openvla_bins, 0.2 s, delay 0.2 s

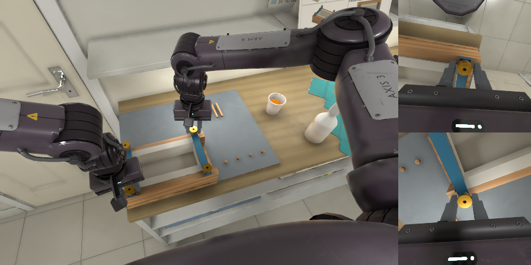R -19 -11 663, 0 59 81, -100 0 0, 27. L -194 159 540, 0 59 81, -93 29 -21, 33. Base. Head -16 54. Camera 652, 0 -59 -81

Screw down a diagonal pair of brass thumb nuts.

128 128 128 128 128 128 88 128 128 128 128 128 128 88 128 128 128 128 128
